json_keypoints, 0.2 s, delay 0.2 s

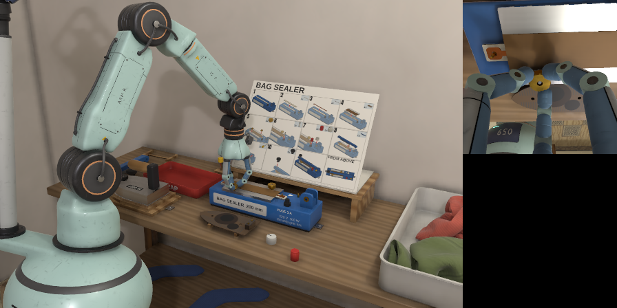R 351 -219 88, -1 0 -100, -67 -74 0, 19, tips 0 -17 146, 16 3 145, -13 15 146. Base. Camera -847 -668 665, 87 33 -35, 35 -94 -1
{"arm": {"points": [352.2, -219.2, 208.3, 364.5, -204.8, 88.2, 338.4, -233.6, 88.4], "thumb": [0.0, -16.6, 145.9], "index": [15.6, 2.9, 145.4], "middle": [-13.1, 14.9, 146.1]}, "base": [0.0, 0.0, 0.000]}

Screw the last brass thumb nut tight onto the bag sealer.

{"arm": {"points": [352.0, -219.1, 208.4, 369.5, -199.5, 88.3, 333.3, -238.7, 88.5], "thumb": [0.0, -24.1, 146.1], "index": [22.2, 11.3, 145.7], "middle": [-21.6, 16.0, 146.3]}}
